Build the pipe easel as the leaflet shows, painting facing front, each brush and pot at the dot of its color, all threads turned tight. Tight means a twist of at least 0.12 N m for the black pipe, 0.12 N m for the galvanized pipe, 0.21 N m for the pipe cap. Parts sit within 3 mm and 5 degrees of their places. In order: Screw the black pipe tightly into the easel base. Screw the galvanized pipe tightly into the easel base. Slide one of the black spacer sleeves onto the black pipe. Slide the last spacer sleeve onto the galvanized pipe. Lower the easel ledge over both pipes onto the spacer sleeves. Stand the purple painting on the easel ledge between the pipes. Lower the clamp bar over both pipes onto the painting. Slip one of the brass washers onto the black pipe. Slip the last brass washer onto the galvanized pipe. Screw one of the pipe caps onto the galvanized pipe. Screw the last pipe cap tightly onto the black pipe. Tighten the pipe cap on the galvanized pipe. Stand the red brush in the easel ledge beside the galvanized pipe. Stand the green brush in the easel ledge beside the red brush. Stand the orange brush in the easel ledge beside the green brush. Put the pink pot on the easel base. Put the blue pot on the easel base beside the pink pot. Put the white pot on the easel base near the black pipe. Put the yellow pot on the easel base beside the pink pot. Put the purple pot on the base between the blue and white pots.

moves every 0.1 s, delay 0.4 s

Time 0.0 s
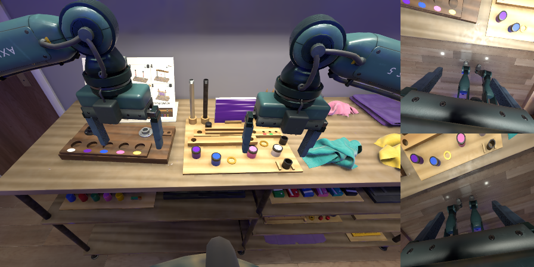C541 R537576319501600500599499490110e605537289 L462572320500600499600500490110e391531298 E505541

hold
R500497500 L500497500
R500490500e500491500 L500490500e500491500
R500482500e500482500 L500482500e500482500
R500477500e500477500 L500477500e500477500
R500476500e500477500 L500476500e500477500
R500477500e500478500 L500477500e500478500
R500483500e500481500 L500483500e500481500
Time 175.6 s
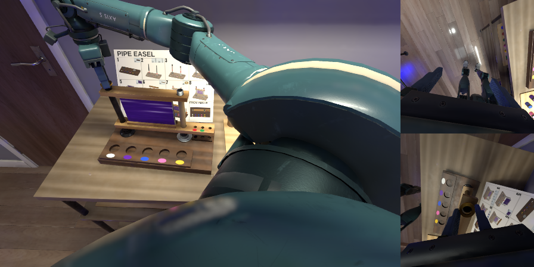C548 R422584376499600500460499592034e493542352 L401569242501600499556500583110e387528170 E444548

R500505500
R500505500
R500504500
hold
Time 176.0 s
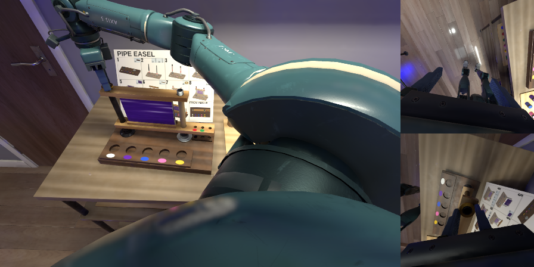C548 R422587376499600500460499592034e493543352 L401569242501600499556500583110e387528170 E444548

hold
R500501500500500500514
hold
hold
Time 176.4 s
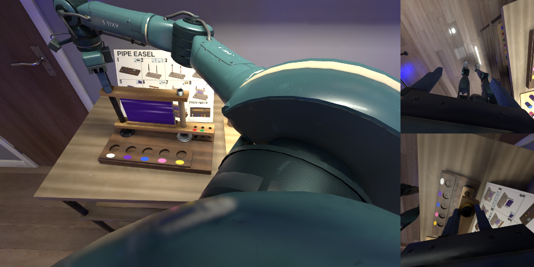C548 R422589376499600500460499592034e493544352 L401569242501600499556500583110e387528170 E444548

hold
hold
hold
R500490500
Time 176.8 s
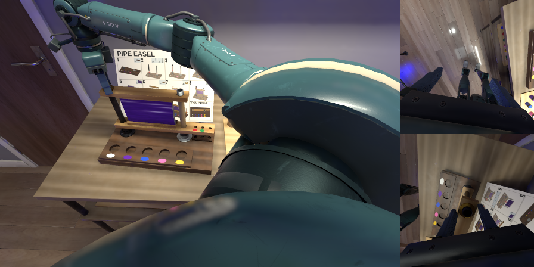C548 R422589376499600500460499592048e494544352 L401569242501600499556500583110e387528170 E444548

R503480501500500500503
R517478507500500500503
R534484514
R548495520
R553507522
R556513523
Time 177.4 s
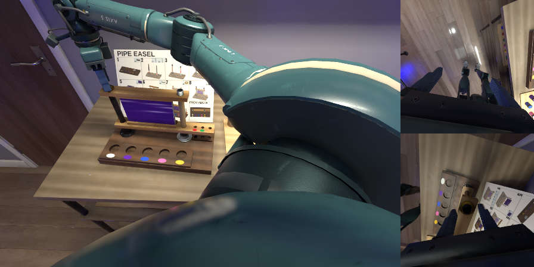C548 R422585376499600500460499592051e494542352 L401569242501600499556500583110e387528170 E444548

R556515523
R555516523
R555517523500501500500
R555517520500506500500
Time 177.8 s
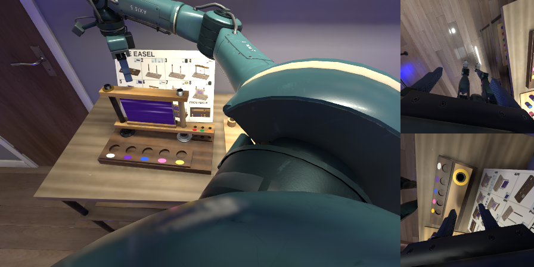C548 R441582384499600500460499592051e511543357 L401569242501600499556500583110e387528170 E444548

R557517517500511500500
R559518513500515500500
R559518509500517500500
R559517504499519500500
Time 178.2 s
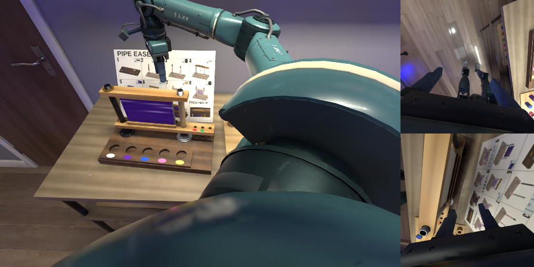C548 R466589394499600500461499592051e532545358 L401569242501600499556500583110e387528170 E444548

R558517500499520499500
R558517495500521499500
R558516491500522500500
R558516487500522500500e538486473
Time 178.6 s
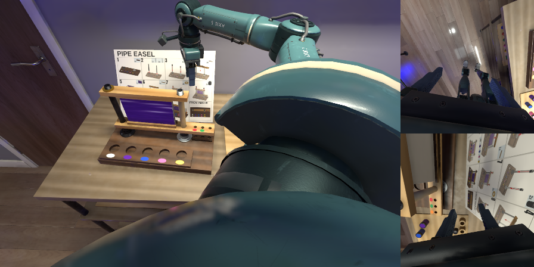C548 R491598400499600501481499598051e553545354 L401569242501600499556500583110e387528170 E444548

R557516483499522500500e534486471
R555515479499522500500e531486470
R555515477500521499500e528487469
R553515474500520500500
